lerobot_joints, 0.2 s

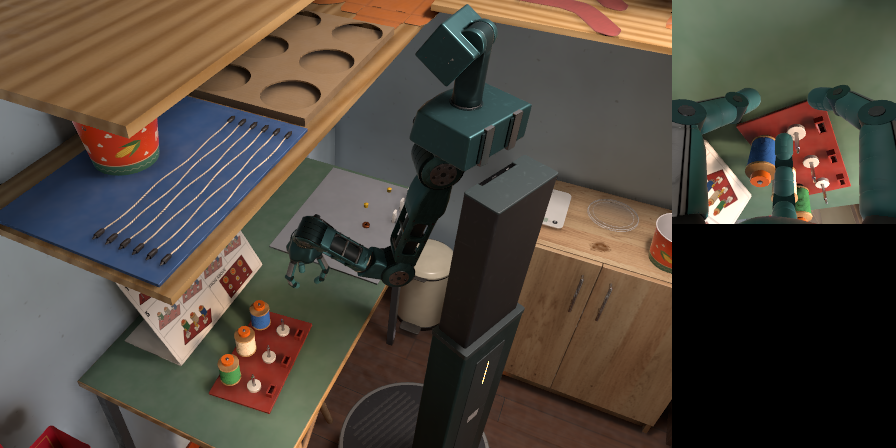R joints -55 6 124 -43 -113 -125, 313 214 1004, 0 1 -100, -92 40 0, 49, tips 0 -33 152, 29 16 152, -28 16 152. Torso joints 794. Base. Camera -610 916 2223, 56 -50 -66, -66 -75 1
{"j1.pos": -55.0, "j2.pos": 6.2, "j3.pos": 124.1, "j4.pos": -43.0, "j5.pos": -113.3, "j6.pos": -125.1, "grip.pos": 33, "thumb_x.pos": 0.0, "thumb_y.pos": -32.7, "thumb_z.pos": 152.2, "index_x.pos": 28.5, "index_y.pos": 16.5, "index_z.pos": 152.4, "middle_x.pos": -28.2, "middle_y.pos": 16.3, "middle_z.pos": 152.1, "t1.pos": 794.0, "forward.pos": 0.0, "left.pos": 0.0, "turn_left.pos": 0.0}

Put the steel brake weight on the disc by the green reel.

{"j1.pos": -47.6, "j2.pos": 1.9, "j3.pos": 127.0, "j4.pos": -43.1, "j5.pos": -112.6, "j6.pos": -124.4, "grip.pos": 33, "thumb_x.pos": 0.0, "thumb_y.pos": -32.2, "thumb_z.pos": 152.2, "index_x.pos": 29.2, "index_y.pos": 16.8, "index_z.pos": 152.4, "middle_x.pos": -28.4, "middle_y.pos": 16.1, "middle_z.pos": 152.1, "t1.pos": 794.0, "forward.pos": 0.0, "left.pos": 0.0, "turn_left.pos": 0.0}
